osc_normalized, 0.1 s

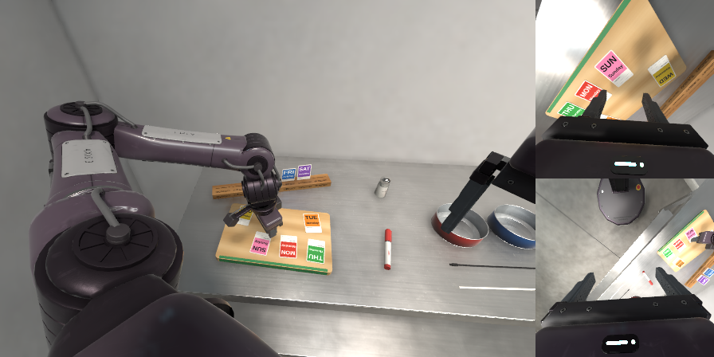R 376 8 451, 0 0 -100, 0 100 0, 110. L 392 411 91, 21 17 -96, 16 96 21, 64. Camera 108 66 675, 47 56 -68, 76 -65 0

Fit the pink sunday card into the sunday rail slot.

[0.000, 0.000, 0.000, 0.000, 0.000, 0.000, -1.00, -0.054, -0.028, -0.033, -0.060, -0.023, 0.249, -0.16]
